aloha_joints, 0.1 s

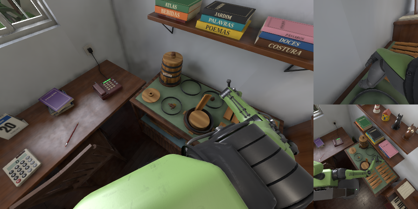R joints -3 54 58 -52 146, 362 -754 858, 55 -40 -73, -60 -80 -1, 34, tips 15 13 125, 15 80 126, 6 44 75, -10 40 66. Torso joints 765. Base. Camera 114 -29 1507, 50 -22 -84, -41 -91 0
[-0.052, 0.941, 1.016, -0.910, 2.556, 0.36, 0.015, 0.013, 0.125, 0.015, 0.080, 0.126, 0.006, 0.044, 0.075, -0.010, 0.040, 0.066, 0.765, 0.000, 0.000, 0.000]

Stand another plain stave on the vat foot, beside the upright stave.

[-0.032, 0.924, 1.006, -1.055, 2.606, 0.36, 0.015, 0.013, 0.125, 0.015, 0.080, 0.126, 0.006, 0.044, 0.075, -0.010, 0.040, 0.065, 0.765, 0.000, 0.000, 0.000]
